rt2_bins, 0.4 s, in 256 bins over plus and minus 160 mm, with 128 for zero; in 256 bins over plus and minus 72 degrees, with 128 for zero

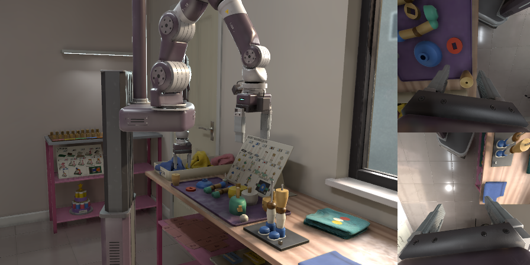R 302 -394 441, 0 0 -100, 81 58 0, 94. L 108 502 131, 0 -1 -100, -98 -19 0, 64. Base. Camera 92 -1397 606, 5 99 -15, 100 -5 1

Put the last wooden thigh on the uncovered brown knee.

0 128 128 128 128 128 128 0 105 167 110 128 128 129 81 128 128 128
